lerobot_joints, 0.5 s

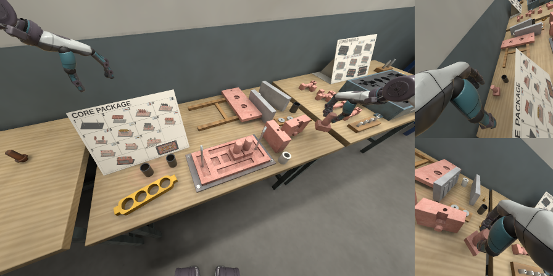R joints 104 80 -87 88 88 -43 0, 730 -620 146, 0 0 -100, 99 14 0, 25, tips 21 31 153, 30 77 155, 6 76 155. L joints 139 74 -107 97 104 -58 -10, 733 442 336, -1 -1 -100, -85 52 0, 96, tips 22 3 153, 30 -115 155, 6 -113 154. Torso joints 446. Base. Head 0 51. Camera 208 -1 616, 63 0 -78, 0 -100 0
{"right_j1.pos": 103.9, "right_j2.pos": 80.5, "right_j3.pos": -87.5, "right_j4.pos": 87.9, "right_j5.pos": 88.2, "right_j6.pos": -42.9, "right_j7.pos": -0.2, "right_grip.pos": 21, "right_thumb_x.pos": 21.2, "right_thumb_y.pos": 31.3, "right_thumb_z.pos": 153.3, "right_index_x.pos": 30.2, "right_index_y.pos": 76.9, "right_index_z.pos": 155.0, "right_middle_x.pos": 5.8, "right_middle_y.pos": 76.4, "right_middle_z.pos": 154.7, "left_j1.pos": 139.1, "left_j2.pos": 73.8, "left_j3.pos": -107.0, "left_j4.pos": 97.2, "left_j5.pos": 103.8, "left_j6.pos": -57.6, "left_j7.pos": -10.3, "left_grip.pos": 81, "left_thumb_x.pos": 21.6, "left_thumb_y.pos": 2.7, "left_thumb_z.pos": 153.3, "left_index_x.pos": 29.7, "left_index_y.pos": -114.9, "left_index_z.pos": 154.8, "left_middle_x.pos": 5.6, "left_middle_y.pos": -112.6, "left_middle_z.pos": 154.3, "t1.pos": 446.5, "forward.pos": 0.0, "left.pos": 0.0, "turn_left.pos": 0.0, "pan.pos": 0.0, "tilt.pos": 51.1}

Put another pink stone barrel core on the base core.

{"right_j1.pos": 112.3, "right_j2.pos": 83.1, "right_j3.pos": -86.0, "right_j4.pos": 105.7, "right_j5.pos": 73.3, "right_j6.pos": -56.6, "right_j7.pos": 27.1, "right_grip.pos": 8, "right_thumb_x.pos": 23.4, "right_thumb_y.pos": 55.1, "right_thumb_z.pos": 147.2, "right_index_x.pos": 29.8, "right_index_y.pos": 61.0, "right_index_z.pos": 149.9, "right_middle_x.pos": 5.8, "right_middle_y.pos": 68.4, "right_middle_z.pos": 151.7, "left_j1.pos": 129.4, "left_j2.pos": 63.0, "left_j3.pos": -109.7, "left_j4.pos": 87.3, "left_j5.pos": 107.7, "left_j6.pos": -46.7, "left_j7.pos": -18.6, "left_grip.pos": 49, "left_thumb_x.pos": 21.6, "left_thumb_y.pos": -18.3, "left_thumb_z.pos": 153.3, "left_index_x.pos": 29.6, "left_index_y.pos": -94.2, "left_index_z.pos": 154.8, "left_middle_x.pos": 5.7, "left_middle_y.pos": -97.1, "left_middle_z.pos": 154.4, "t1.pos": 447.2, "forward.pos": 0.1, "left.pos": 0.2, "turn_left.pos": 0.0, "pan.pos": 0.0, "tilt.pos": 51.1}
